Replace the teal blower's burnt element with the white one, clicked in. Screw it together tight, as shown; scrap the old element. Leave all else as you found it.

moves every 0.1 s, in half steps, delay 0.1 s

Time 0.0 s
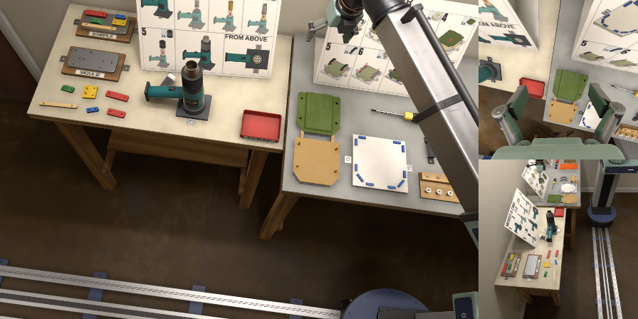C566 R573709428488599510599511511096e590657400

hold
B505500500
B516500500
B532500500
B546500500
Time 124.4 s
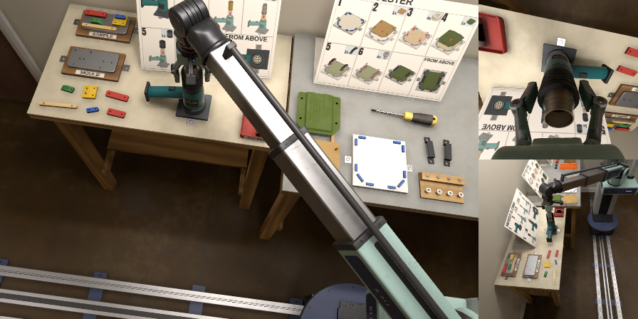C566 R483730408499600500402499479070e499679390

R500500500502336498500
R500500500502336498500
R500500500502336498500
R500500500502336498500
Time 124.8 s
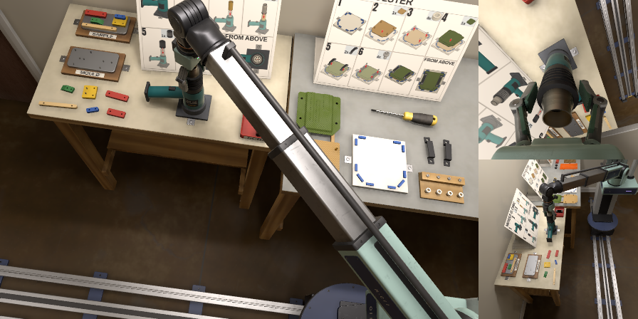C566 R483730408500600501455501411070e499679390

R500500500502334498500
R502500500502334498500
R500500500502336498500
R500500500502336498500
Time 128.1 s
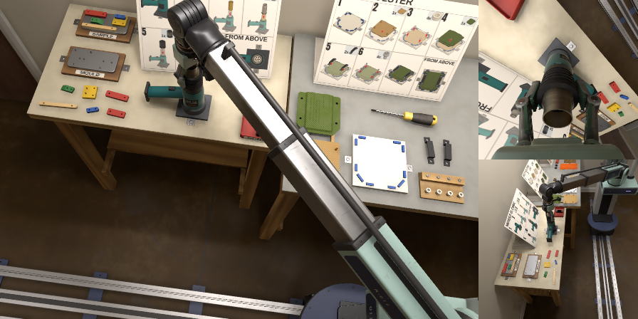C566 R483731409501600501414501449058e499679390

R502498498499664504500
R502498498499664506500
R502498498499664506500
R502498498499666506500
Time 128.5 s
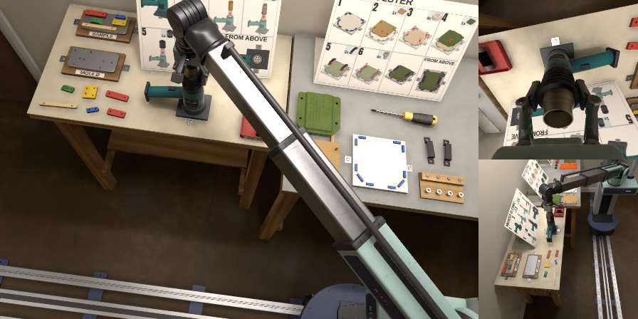C566 R483731409501600500411501545058e499679390

R500498498501666506500
R500498498501664504500
R500496498503664504500
R500496498502664502500
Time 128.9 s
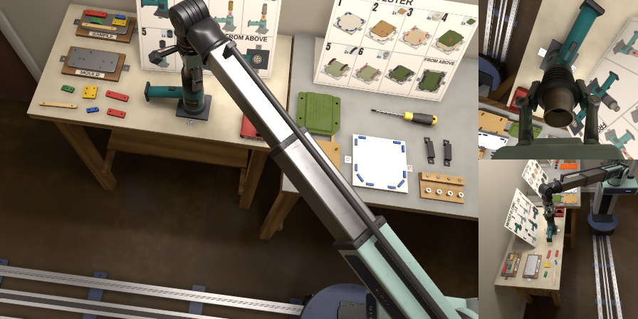C566 R483731409499600499469500595058e500679390

R500496500502656502500
R500496500502614502500
R500496500502566502500
hold
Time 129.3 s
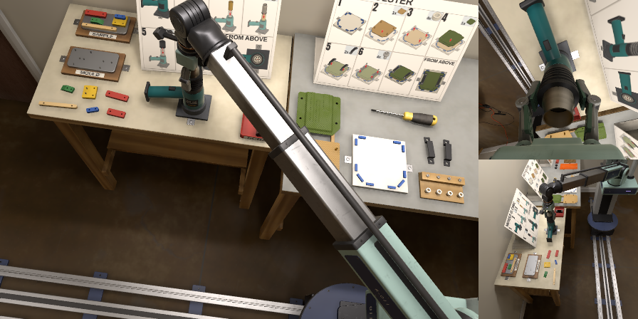C566 R483731409498600501550500587058e500679390

hold
hold
hold
R500496500500500500512
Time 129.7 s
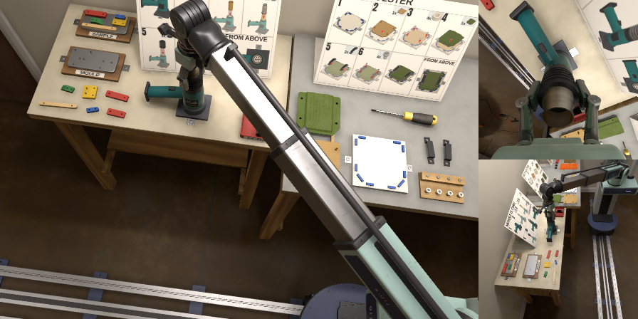C566 R483731409498600501560500580058e500679389

R500496500500490500500
R500496500502448500500
R500500500502400498500
R500502500502362498500
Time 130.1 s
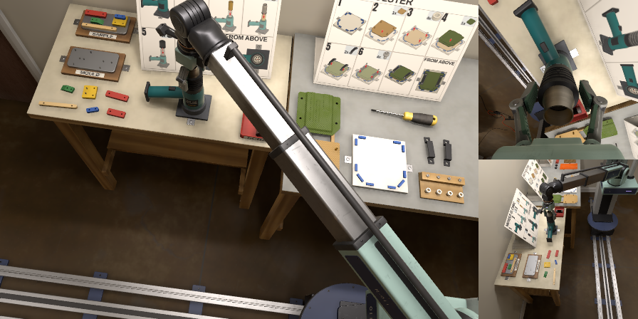C566 R483730409498600501549500587070e500679389

R500500498502346498500
R500502500502338498500
R502500500502336498500
R500500500502336498500
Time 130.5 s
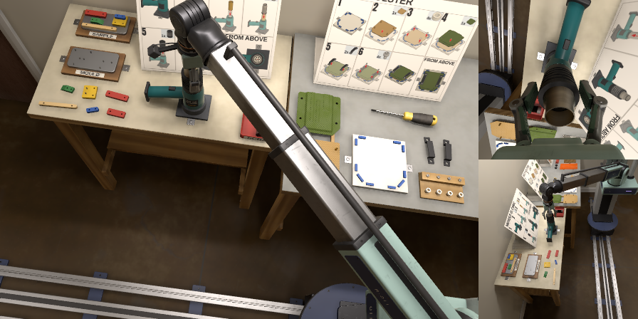C566 R483730408498600501468499595070e500679390

R500500500502336498500
R500500500500336498500
R500500500500336498500
R500500500502336498500
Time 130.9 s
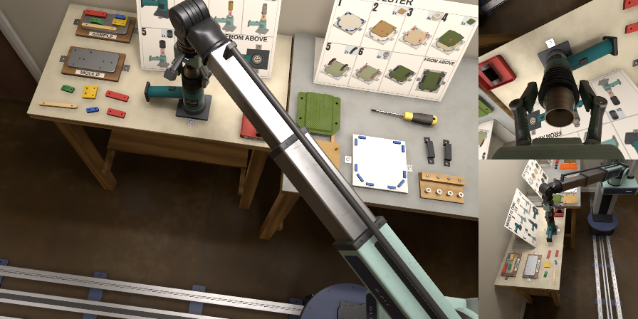C566 R483730408499600500406499534070e500679390

R500500500502344498500
R500500500502386500500
R500500500500434500500
hold
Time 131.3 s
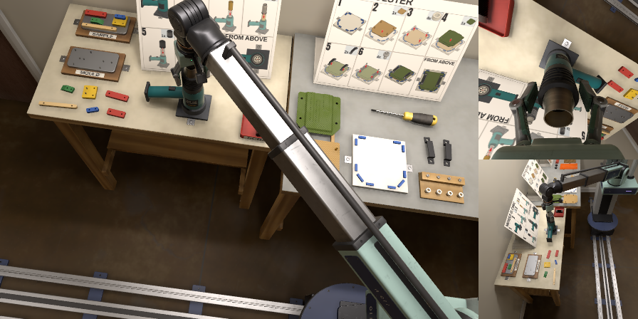C566 R483730408500600500409500459070e499679390

hold
hold
hold
R500500500500500500460
R500500500500510500460
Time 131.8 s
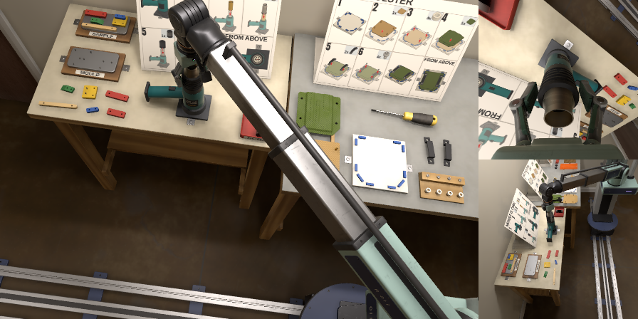C566 R483730408500600500412500452070e499679390

R500500500500552500460
R500500500500600500460
R500500500498638500490
R500500500498656502490
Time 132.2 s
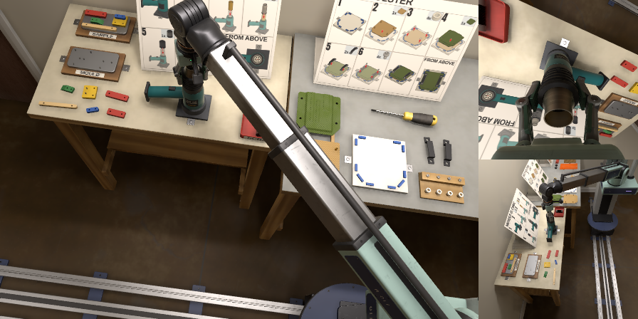C566 R483730408499600500400499492058e499679390

R500500500498662502490
R500500500498664502500
R502500500498664502500
R502500500499664504500
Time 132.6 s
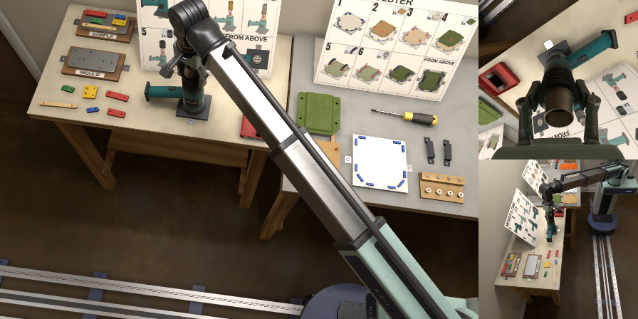C566 R483730408499600500423500564058e499679390

R502500500500664502500
R502500500500666502500
R502500500500668502500
R500500500498662502500
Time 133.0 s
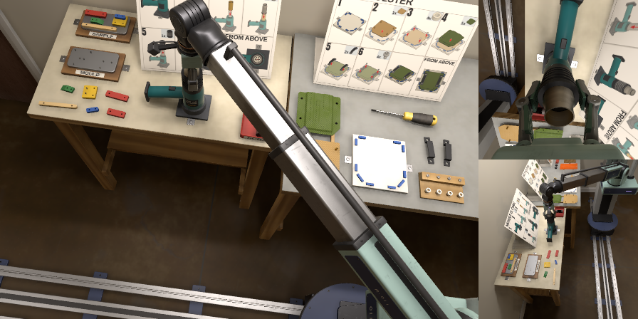C566 R483730409498600501499499600058e500679389

R502500500498620502490
R500500500500572502460
R502498498500532500460
R500498500500514500490
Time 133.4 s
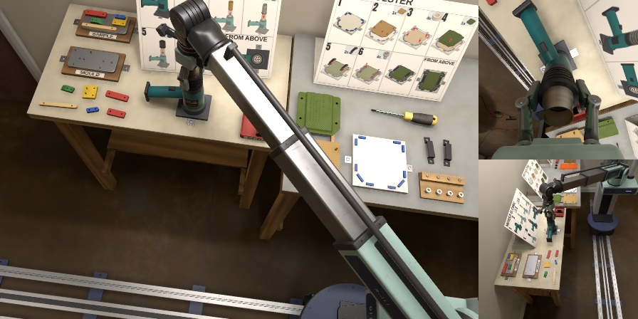C566 R483730409498600501557500582058e500679389

R500500500500506500490
R500500500500504500490
hold
hold
hold
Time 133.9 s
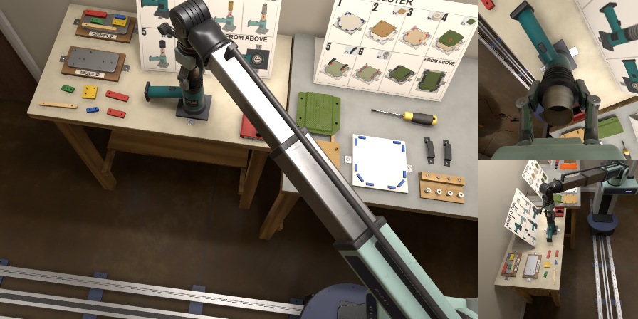C566 R483730408498600501559500580057e500679389

R500500500500500500512
R500500500500492500500
R500500500502450500500
R500500500502402500500
R500500500502362498500
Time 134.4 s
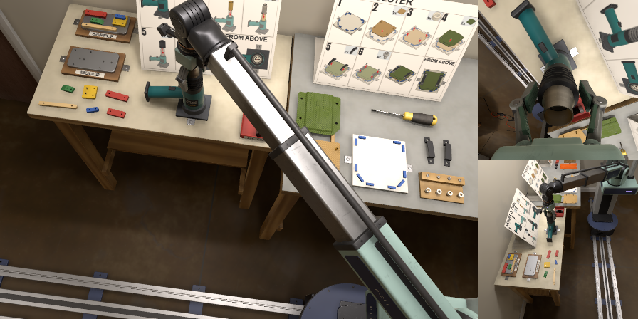C566 R483730408498600501554500584069e500679389

R500500500502344498500
R500500500502338498500
R500500500500344498500
R500500500500386498500
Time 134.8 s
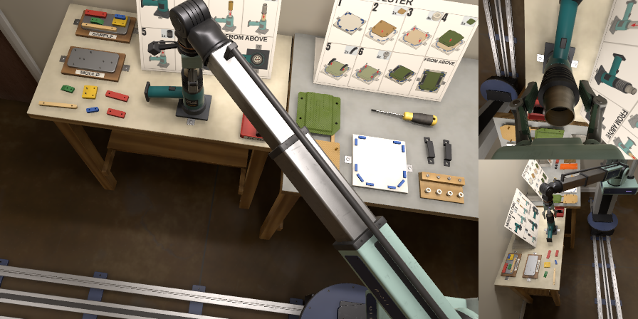C566 R483730408498600501479499598069e500679389

R500500500500434500500
hold
hold
hold
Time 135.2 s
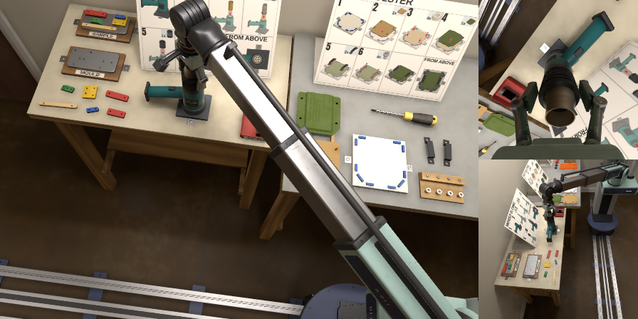C566 R483730408498600500435499576069e500679390

hold
R500500500500502500460
R500500500500510500460
R500500500500552500460
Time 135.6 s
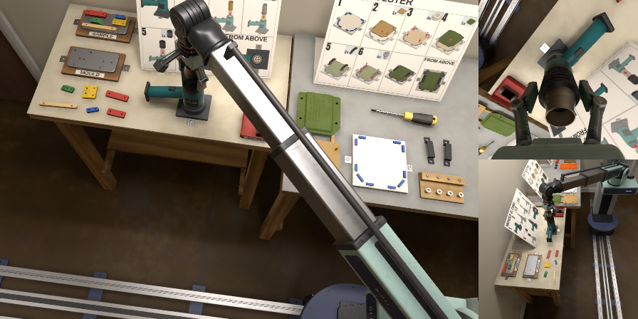C566 R483730408498600500435499576063e500679390

R500500498498600500460
R502500500498640500490
R502500500498658502490
R504500499498668502490
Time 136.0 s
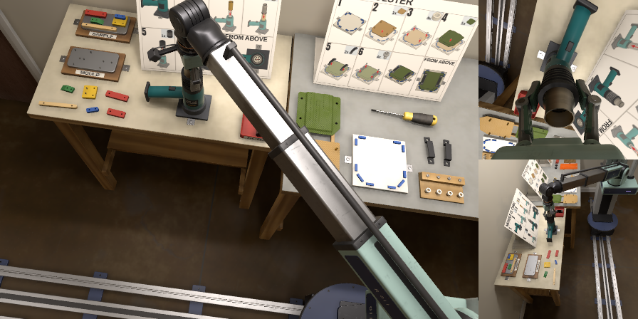C566 R483730409498600501478499598058e500679390

R502500500498662502460
R502500500500620500490
R500500500500572500490
R500498500502532500490
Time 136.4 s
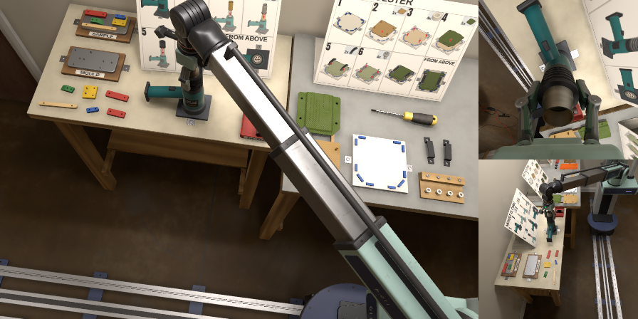C566 R483731408498600501552500585059e500679390

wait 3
R500500500500502500500
hold
hold
R500500500500502500527
hold
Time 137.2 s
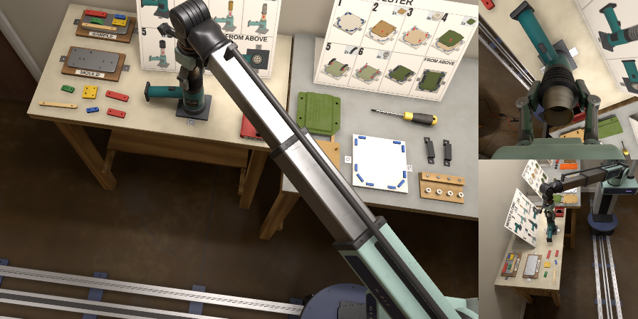C566 R483730409498600501559500581057e500679389

hold
hold
hold
hold
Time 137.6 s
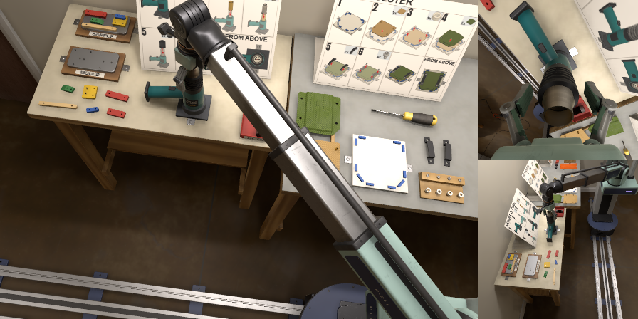C566 R483730409498600501560500580084e500679389

R500496500
R500482500
R500464500
R500434500
R502406498502500502500
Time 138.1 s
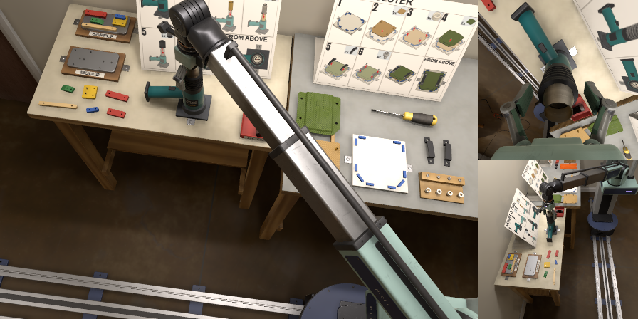C566 R483728409498600501560500580084e500677389

R507386491512498512500
R517380479526496526500
R534388458539494545500
R551402438550494561500
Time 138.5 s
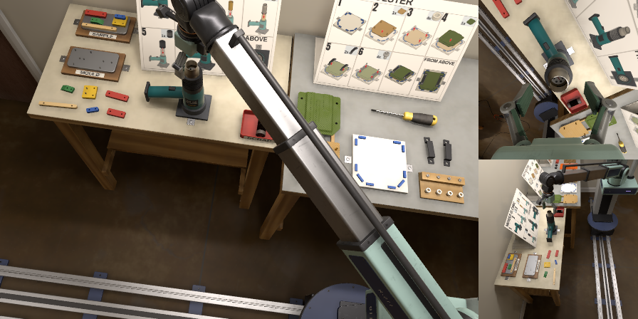C566 R484712408493600507559499581084e503663386

R563418424549492571500
R565428419545492572500
R557442433531494556500
R541456451520496537500
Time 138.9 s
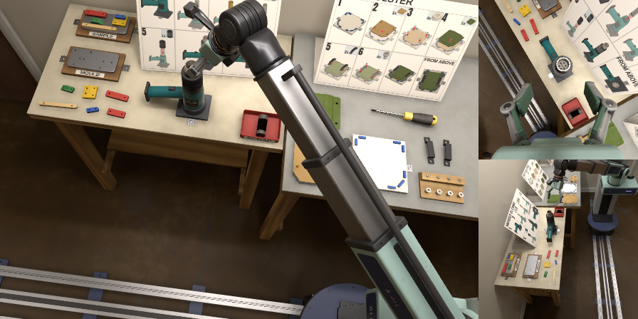C566 R493698397460587530557498582084e530658362

R524474472
hold
R503494495
hold
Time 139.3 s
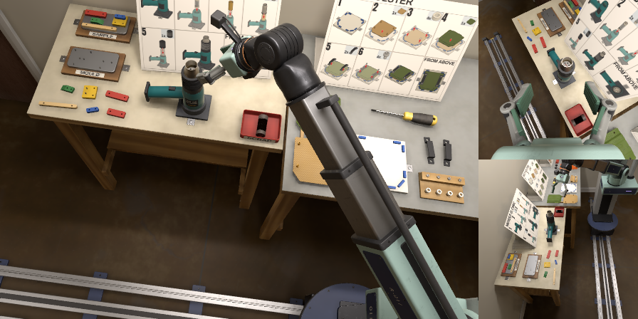C566 R498692391446576536555500583084e542659352

hold
hold
R493512507498500498495
R487528518497500492500
R471550537488504473500
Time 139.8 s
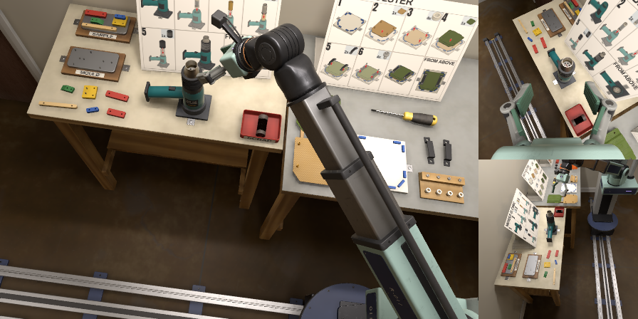C566 R498692391446576536555500583084e542659352

R457568553477506455500
R445584567464508439500
R440596572455508430500
R443602567449508433500
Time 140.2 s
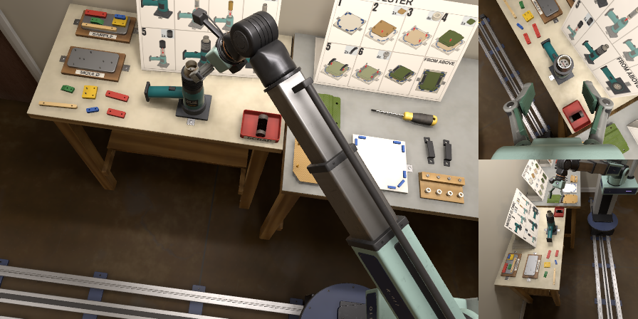C566 R492702398462588529557498582079e528661363

R452606558451506441500
R467600539464504459500
R481592521478502477500
R493580507490502489500
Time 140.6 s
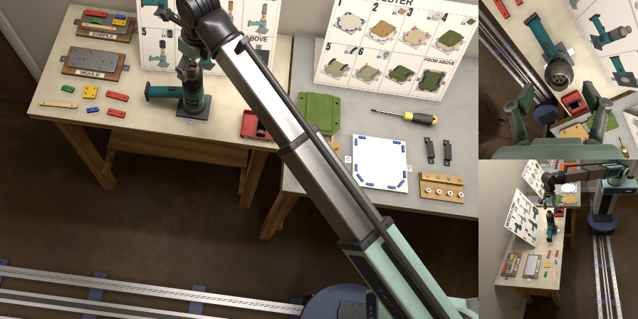C566 R484718408494600505559500581079e503668387

R498570502
R500552500
R500530500
R500512500
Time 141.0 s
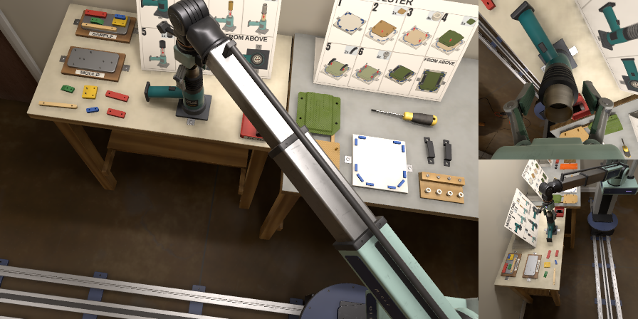C566 R483730409499600500560500580079e499679390

hold
hold
hold
R500500500500500500460
R500500500500500500460
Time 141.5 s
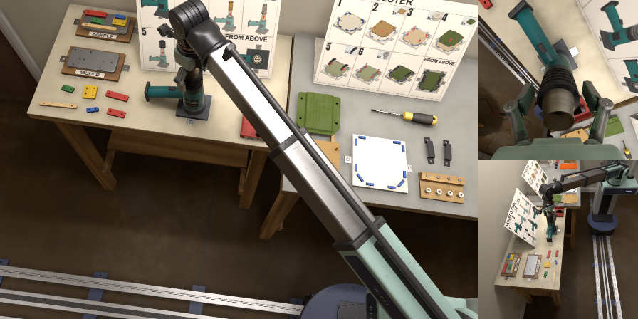C566 R483732409499600500560500580079e499680390

R500500500500500500460
R500500500500500500460
R500500500500500500490
R500500500500500500490
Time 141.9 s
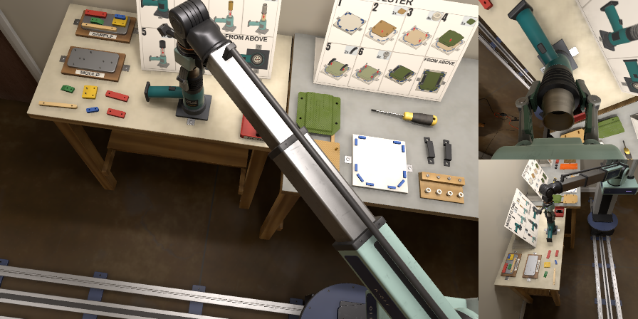C566 R483732409499600500560500580057e499680390

R500500500500492500490
R500500500500450500500
R500500500500400500500
R500500500500356500500
R500500500498338500500
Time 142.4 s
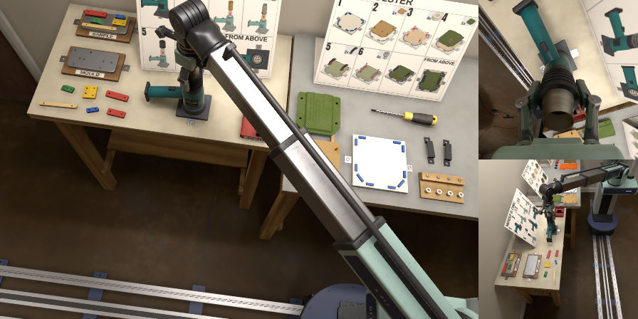C566 R483732409500600501545500589058e499680390

R500500500500332500490
R498500500500328500490
R500500498500330500490
R500500498500330500490
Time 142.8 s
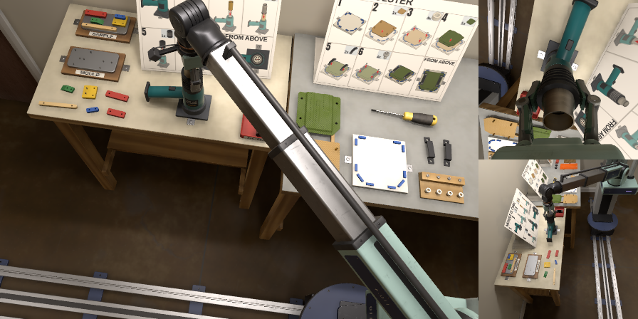C566 R483732409499600499461500592057e499680391

R500500498500332500490
R500500498500334500500
R500500498500336500500
R500500498500336500500
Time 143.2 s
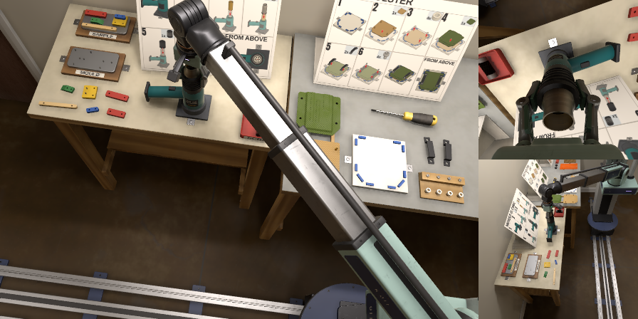C566 R483732409500600499403500524057e499680391

R500500498500334500500
R500500498500334500500
R502502498500334500500
R502502498500336500500
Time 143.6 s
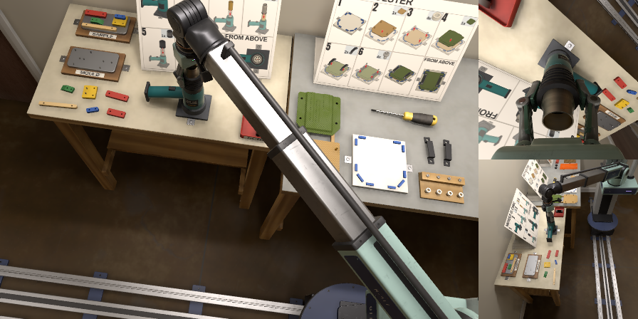C566 R483731409501600500421500439057e498680390

R502502498500336500500
R502502500500336500500
R502502500500336500500
R502502500500336500500
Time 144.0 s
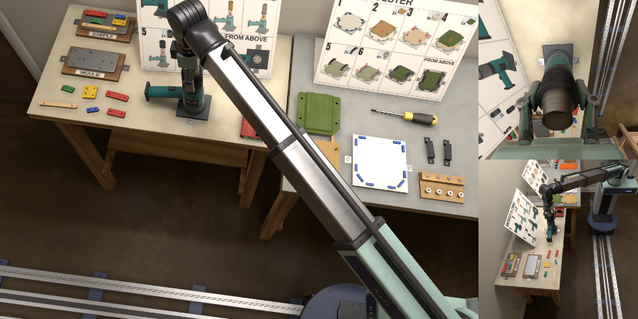C566 R483731409501600500498500400057e498680390

R502502500500336500500
R502502500500334500500
R500502500500334500500
R500502500500334500500
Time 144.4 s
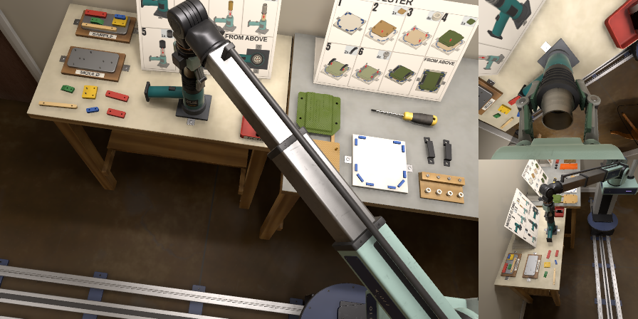C566 R483731408500600501577500436057e499680390

R500502500500336500500
R500502500500344500500
R500502502500386500500
R500502500500434500500
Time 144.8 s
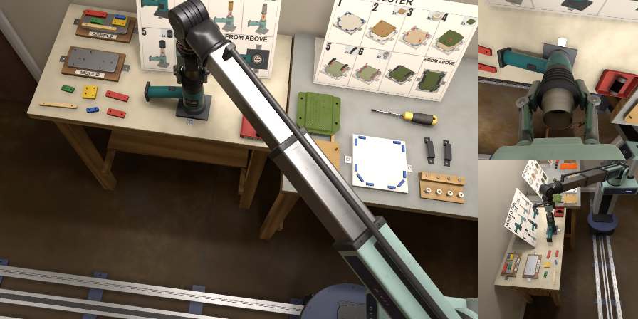C566 R483731408499600501598500520057e499680390

hold
hold
hold
hold
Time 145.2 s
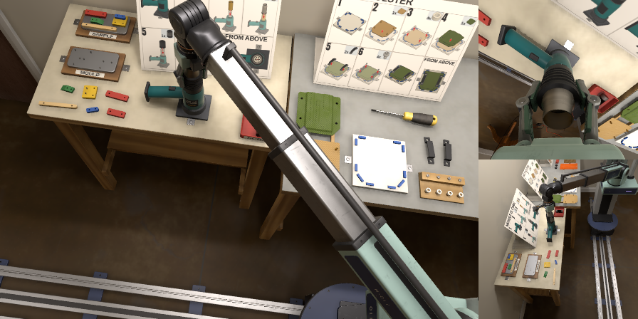C566 R483731408499600500588500548057e499680390

R500504500500500500513
R500504500500510500500
R500504500500552500500
R500502500500600500500
R500500500500638500500
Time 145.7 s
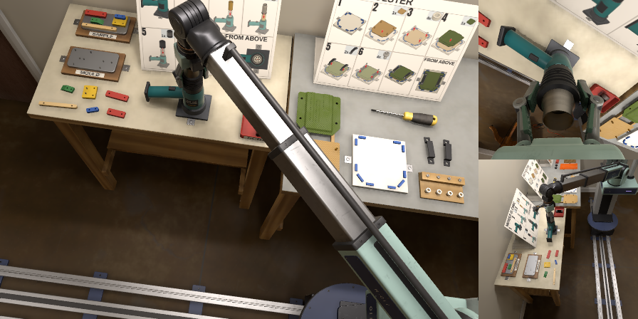C566 R483732408499600500591500542070e499680390

R500498500500656500500
R500500500500662500500
R500500500500664500500
R500500500500664500500
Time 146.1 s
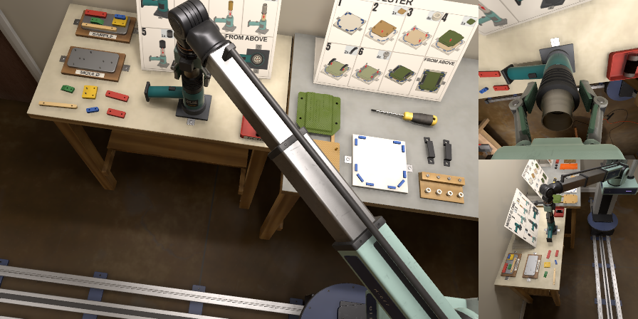C566 R483732408500600501594500465070e499680390

R500500500500664500500
R500500500500664500500
R500500500500664500500
R500500502500664500500
